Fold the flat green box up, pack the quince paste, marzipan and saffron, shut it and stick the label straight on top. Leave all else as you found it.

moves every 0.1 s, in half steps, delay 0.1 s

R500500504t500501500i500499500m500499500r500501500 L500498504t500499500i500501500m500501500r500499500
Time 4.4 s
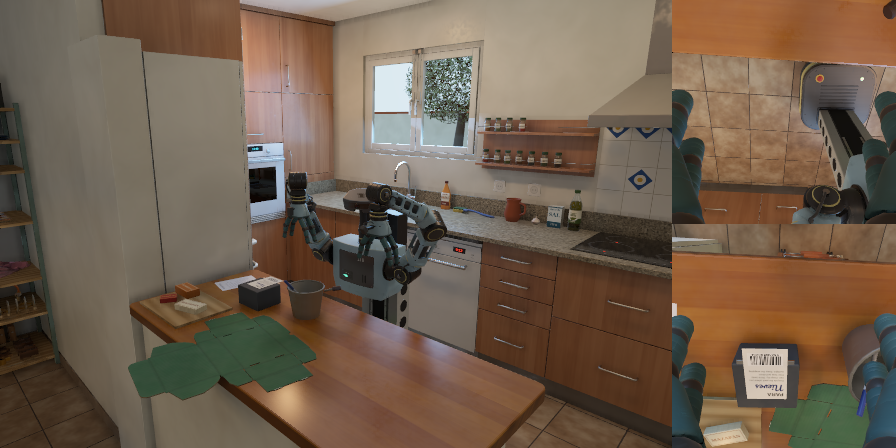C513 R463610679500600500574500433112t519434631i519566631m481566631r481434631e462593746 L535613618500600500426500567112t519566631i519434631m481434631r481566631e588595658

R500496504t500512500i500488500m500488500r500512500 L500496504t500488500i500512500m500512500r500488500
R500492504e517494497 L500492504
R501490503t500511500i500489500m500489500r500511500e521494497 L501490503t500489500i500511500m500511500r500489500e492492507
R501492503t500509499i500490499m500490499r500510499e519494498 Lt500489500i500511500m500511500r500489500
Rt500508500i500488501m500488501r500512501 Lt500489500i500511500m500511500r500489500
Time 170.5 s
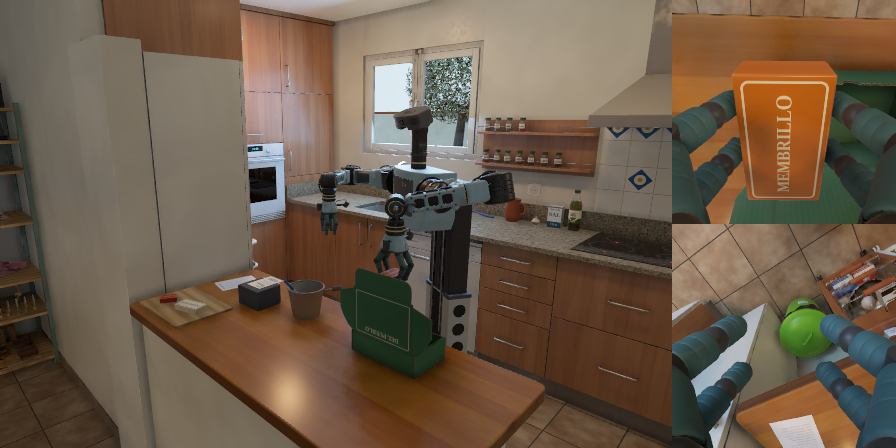C513 R491619739498600501525502403046t518469631i519531631m481531631r481469631e516568810 L546618587500600500571500430050t519533631i519467631m481467631r481533631e620549584

hold
hold
hold
hold
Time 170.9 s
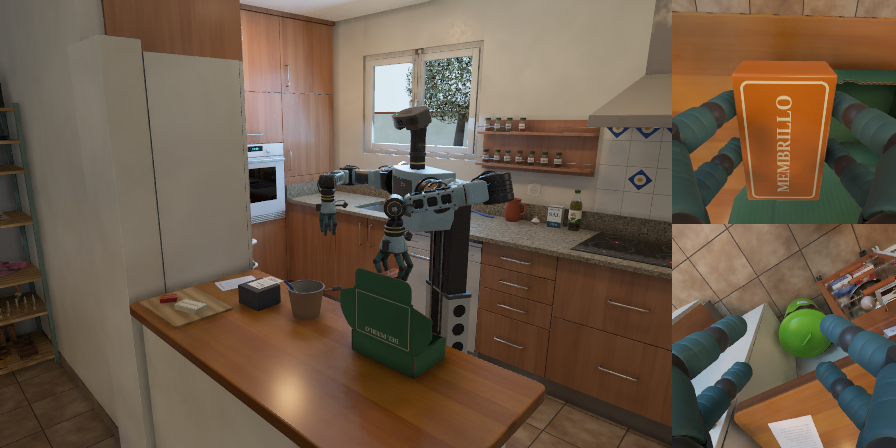C513 R490619738499600501525502403046t518469631i519531631m481531631r481469631e516568810 L544618586500600500571500430050t519533631i519467631m481467631r481533631e620549584

hold
hold
hold
hold
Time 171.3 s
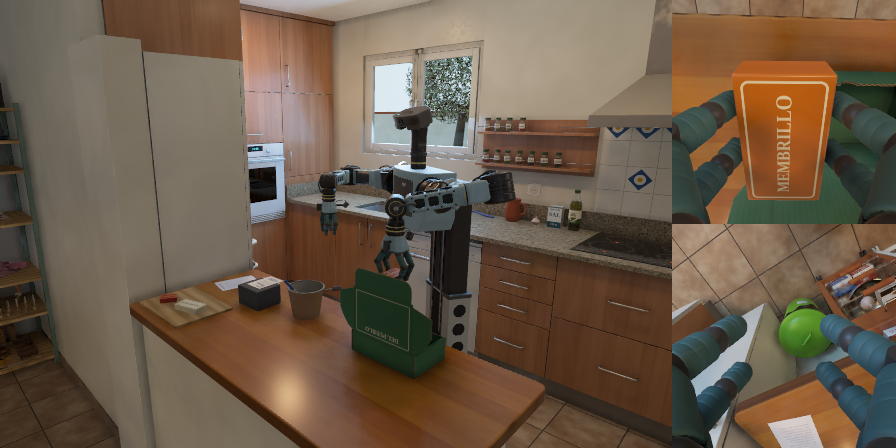C513 R491619739499600501525502403046t518469631i519531631m481531631r481469631e516568810 L545618586500600500571500430050t519533631i519467631m481467631r481533631e620549584

hold
hold
L498520477
L491542449
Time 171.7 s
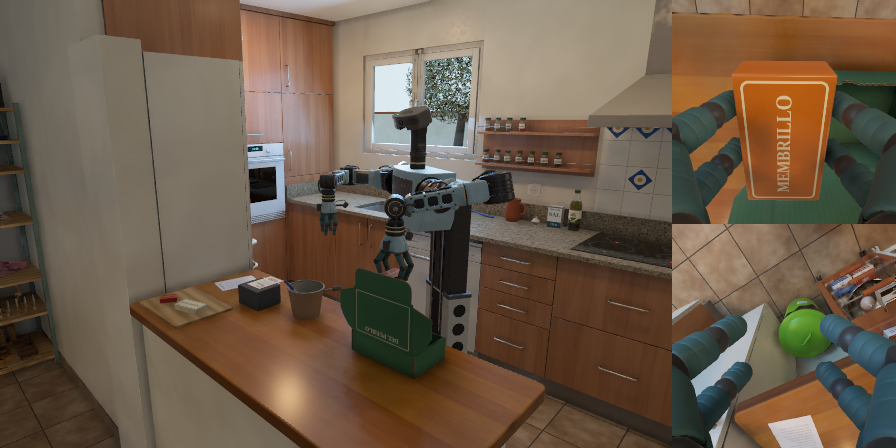C513 R491619739499600501525502403046t518469631i519531631m481531631r481469631e516568810 L544618586500600500571500430050t519533631i519467631m481467631r481533631e620549584

L485566423
L482576410
L483582413
L486582421
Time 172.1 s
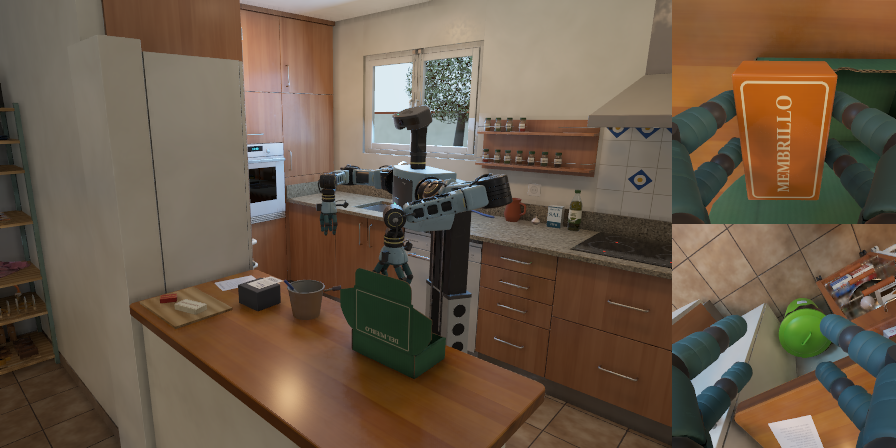C513 R491619739499600501525502403046t518469631i519531631m481531631r481469631e516568810 L542626577500600501571500430050t519533631i519467631m481467631r481533631e616552582

L490582436
L492576450
L496554470
L498530486
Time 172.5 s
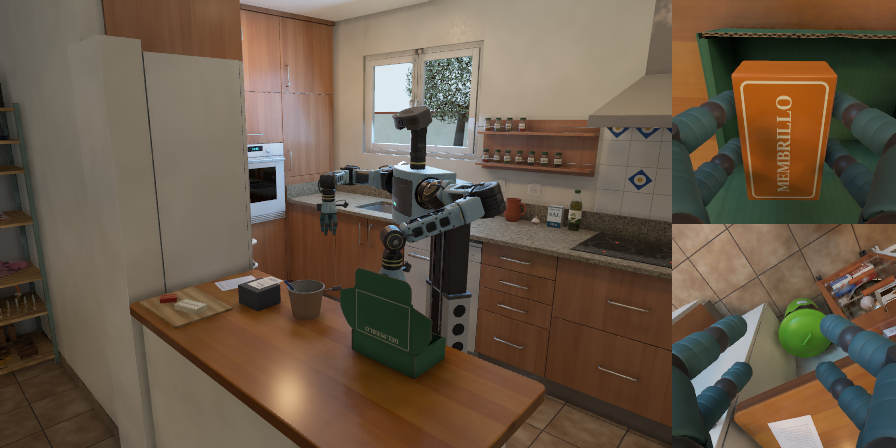C513 R491619738499600501525502403046t518469631i519531631m481531631r481469631e516568810 L540640565500600501571500430050t519533631i519467631m481467631r481533631e610559579

hold
hold
hold
hold
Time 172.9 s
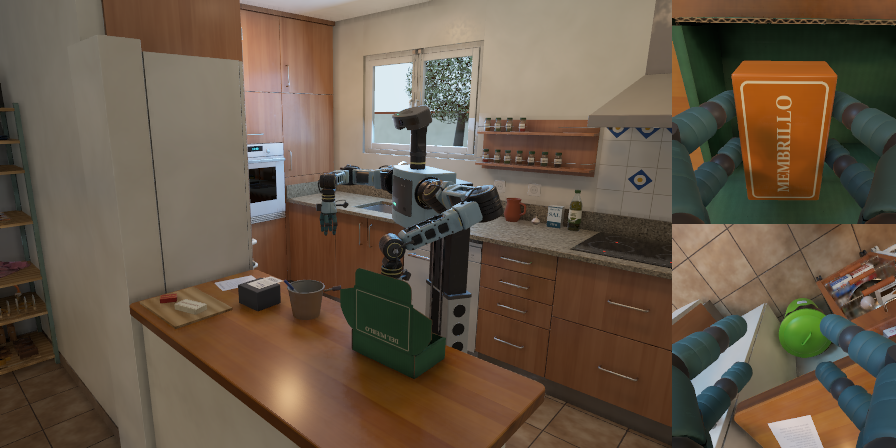C513 R491619738499600501525502403046t518469631i519531631m481531631r481469631e516568810 L540643564500600500571500430050t519533631i519467631m481467631r481533631e609559579

L502544501
L502590501
L504614502
L504604502
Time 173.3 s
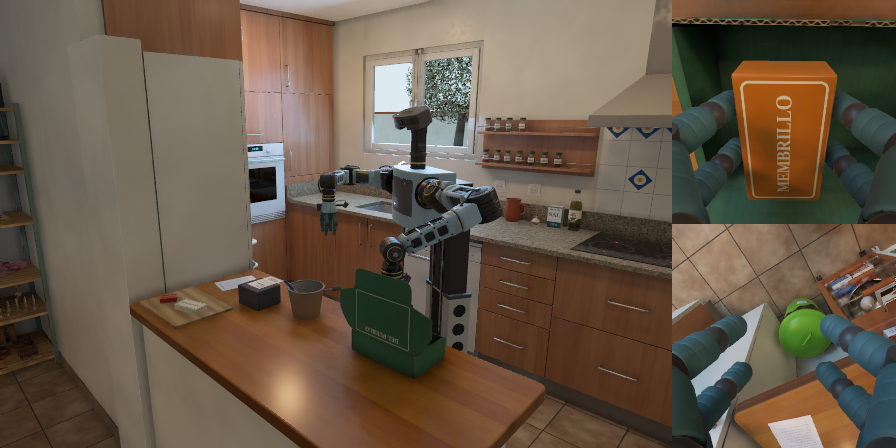C513 R491619739499600501525502403046t518469631i519531631m481531631r481469631e516568810 L540648564500600500571500430050t519533631i519467631m481467631r481533631e608561578

L504568502
hold
L503510504
hold
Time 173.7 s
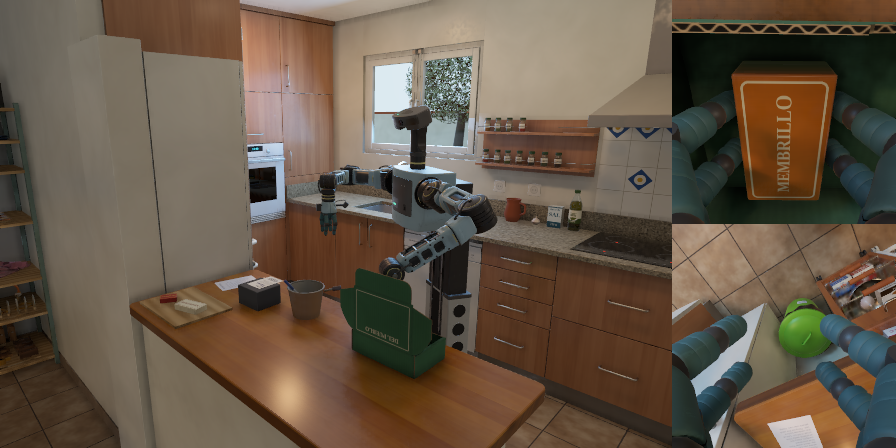C513 R491619738499600501525502403046t518469631i519531631m481531631r481469631e516568810 L540662563500600500571500430050t519533631i519467631m481467631r481533631e604567577

hold
hold
Lt500493499i500511498m500512498r500488498
L502498501t500498500i500504500m500504500r500496500
Lt500501500i500499500m500499500r500501500
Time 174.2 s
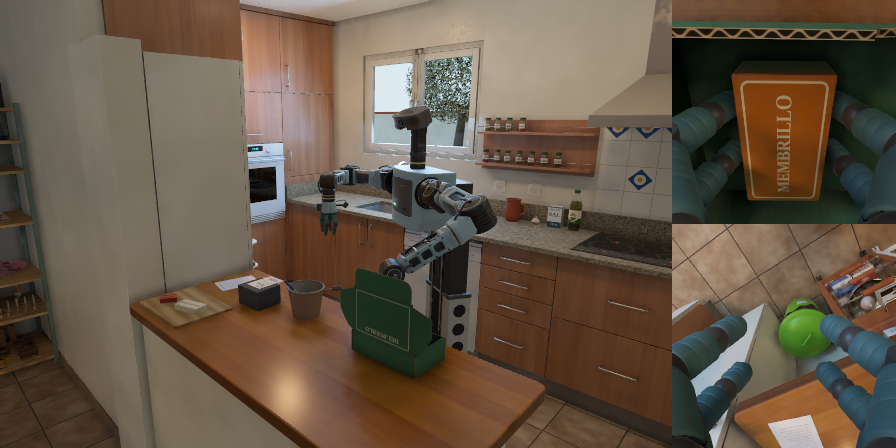C513 R491619738499600501525502403046t518469631i519531631m481531631r481469631e516568810 L540662564500600500571500430051t519534631i519466631m481466631r481534631e604567577

Lt500503500i500497500m500497500r500503500
Lt500505500i500495500m500495500r500505500
Lt500507500i500493500m500493500r500507500
Lt500505500i500495500m500495500r500505500
hold
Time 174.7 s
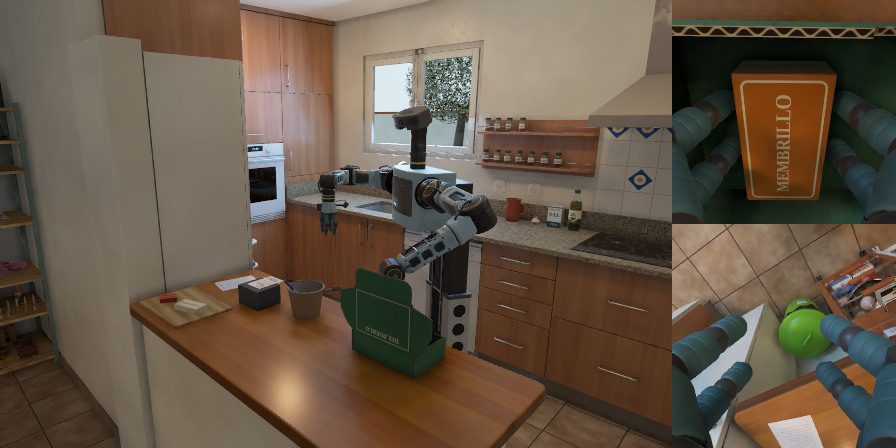C513 R491619739499600501525502403046t518469631i519531631m481531631r481469631e516568810 L540662563500600500571500430064t519540631i519460631m481460631r481540631e604567577

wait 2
L501492503
L501460503
L501422503
L503390504
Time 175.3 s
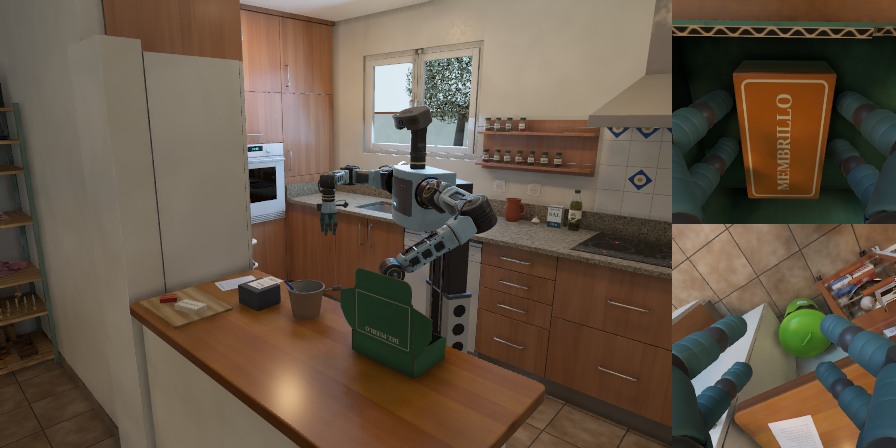C513 R491619738499600501525502403046t518469631i519531631m481531631r481469631e516568810 L540660564500600500571500430065t519541631i519459631m481459631r481540631e605565577

L504376511
L509380528
L513388548
L519394573
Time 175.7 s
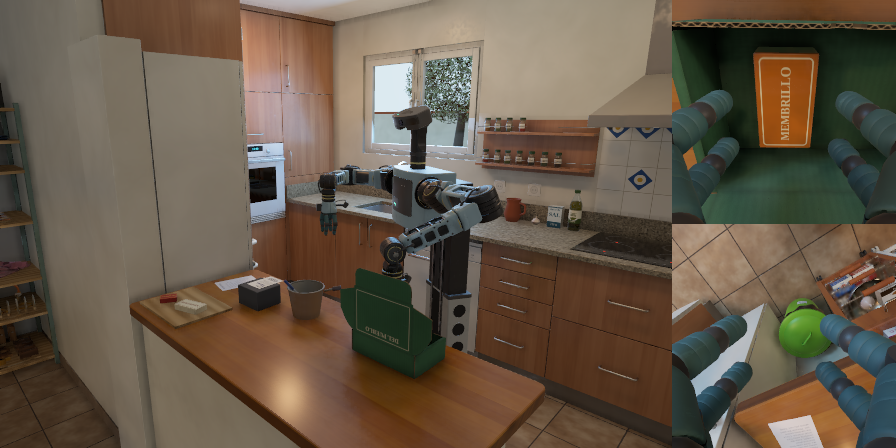C513 R491619739499600501525502403046t518469631i519531631m481531631r481469631e516568810 L540644565500600500571500430065t519541631i519459631m481459631r481540631e609559579

L523394592e544458523
L526392605
L527396608
L522424581
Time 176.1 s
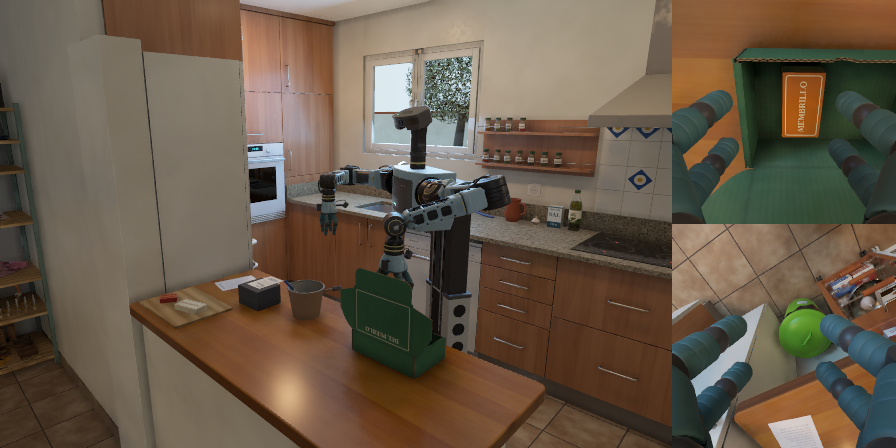C513 R491619739499600501525502403046t518469631i519531631m481531631r481469631e516568810 L543625579500600499571500430065t519541631i519459631m481459631r481540631e618550584

L515456549
hold
hold
L502498501
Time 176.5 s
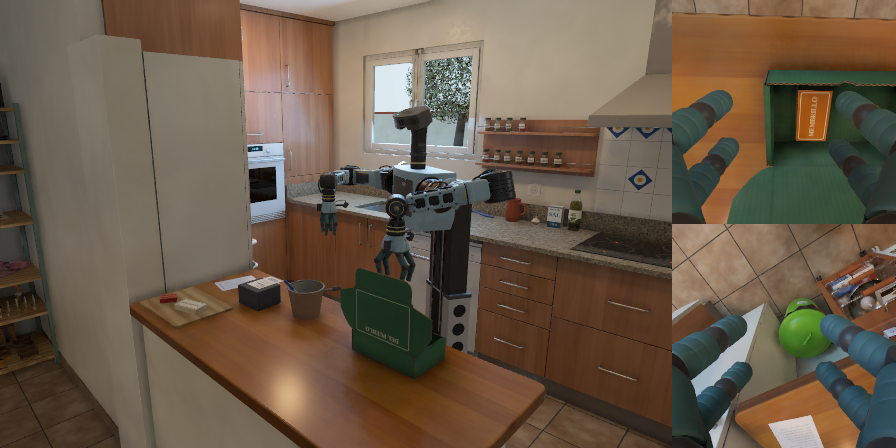C513 R491619739499600501525502403046t518469631i519531631m481531631r481469631e516568810 L545618587500600499571500430065t519541631i519459631m481459631r481540631e620548585

hold
hold
hold
B502500497
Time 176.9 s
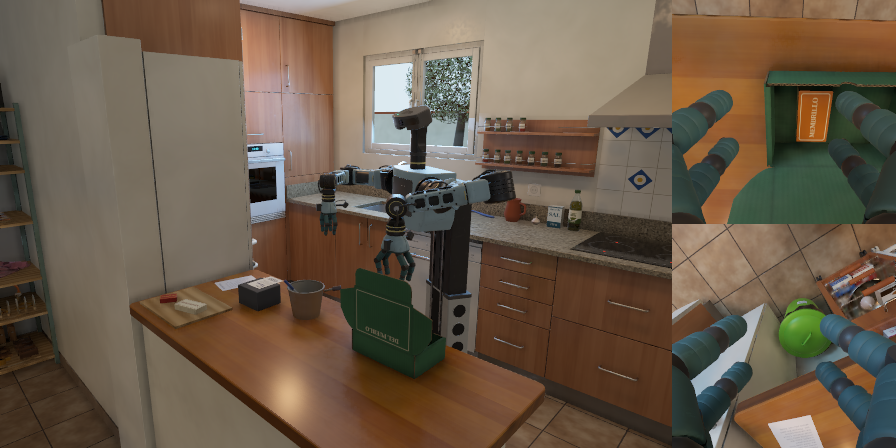C513 R491619739499600501525502403046t518469631i519531631m481531631r481469631e516568810 L545618587500600500571500430065t519541631i519459631m481459631r481540631e620548585

B506500490
B514499478
B521498466
B529497454
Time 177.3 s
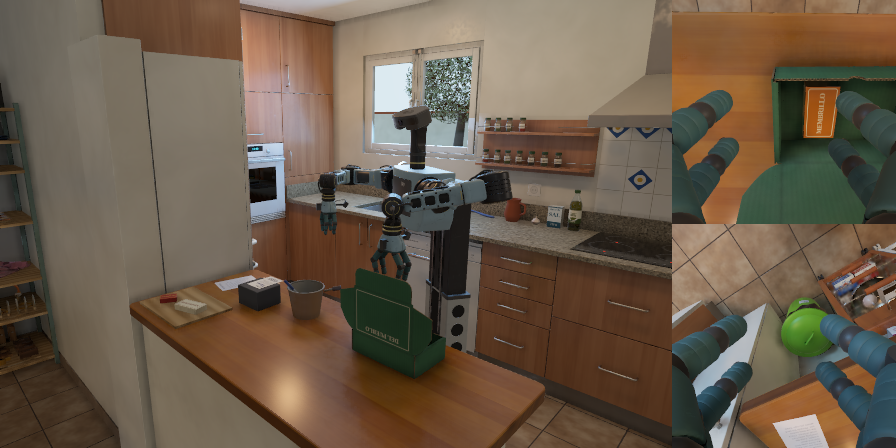C513 R490619741498600501522502402046t518469631i519531631m481531631r481469631e517568812 L540617588500600500569500428065t519541631i519459631m481459631r481540631e614548584

B535496444
B540495435
B544494428
B548494423
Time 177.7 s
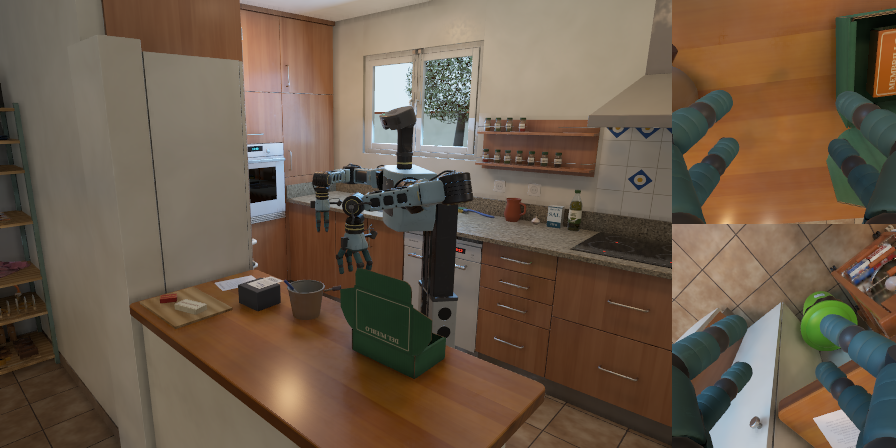C513 R481619757499600502504502400046t518469631i519531631m481531631r481469631e522568824 L503618597500600500555500417065t519541631i519459631m481459631r481540631e571548580

B550493419
B551493417
B551493417
B550493419
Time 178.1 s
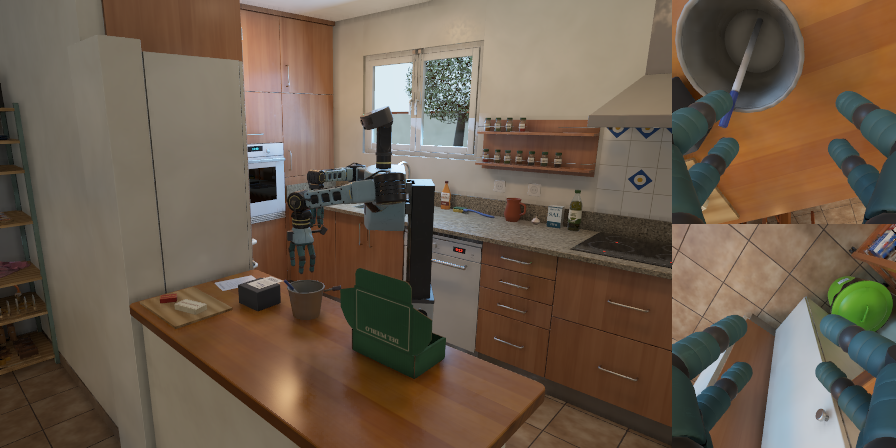C513 R475619780499600502481502402046t518469631i519531631m481531631r481469631e530568836 L460618620500600500535500406065t519541631i519459631m481459631r481540631e521548588

B547493423
B544494429
B539495436
B534496445
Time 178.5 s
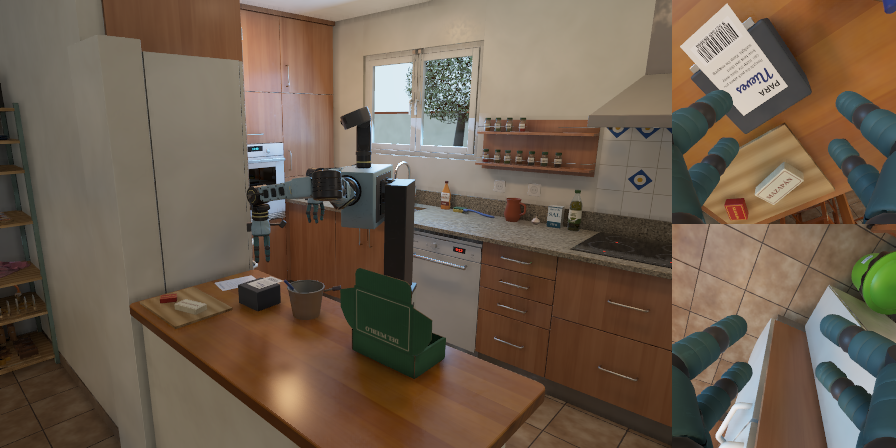C513 R474619803500600502461502408046t518469631i519531631m481531631r481469631e540568845 L426618649500600500514500401065t519541631i519459631m481459631r481540631e481548604

B528497455
B521498466
B513499478
B506500490
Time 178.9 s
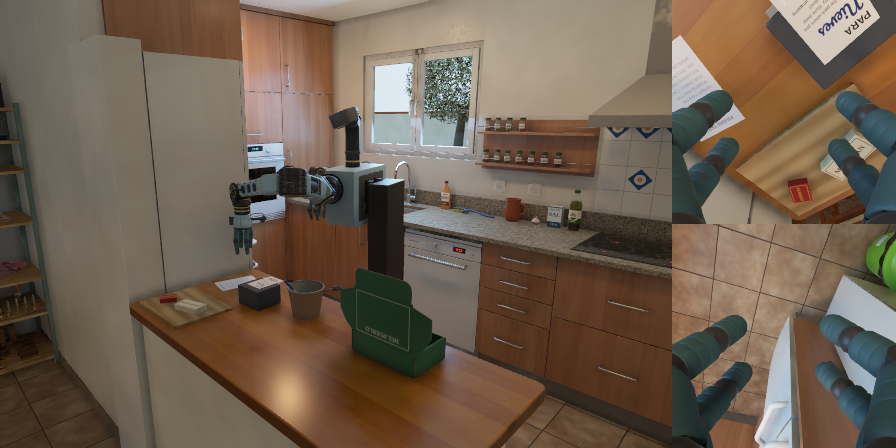C513 R476619814500600502451502413046t518469631i519531631m481531631r481469631e545568848 L410618667500600500503500400065t519541631i519459631m481459631r481540631e464548613

hold
hold
hold
hold
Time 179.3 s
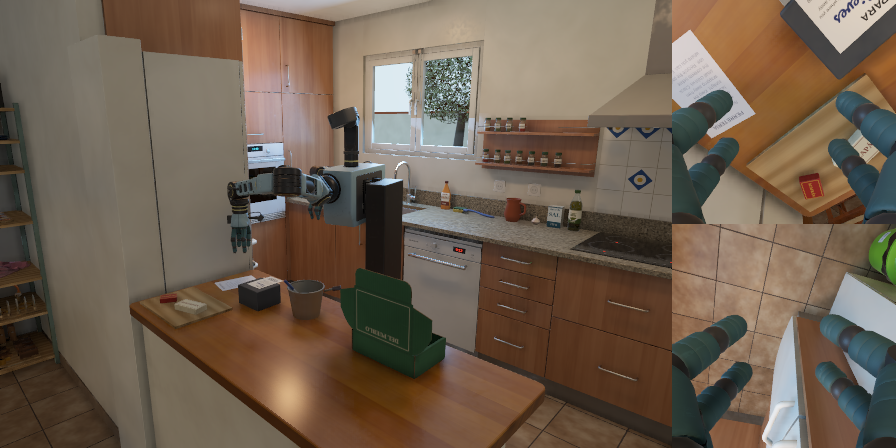C513 R477619815500600502449502414046t518469631i519531631m481531631r481469631e546568848 L409617669500600500501500400065t519541631i519459631m481459631r481540631e461548615

hold
hold
hold
hold
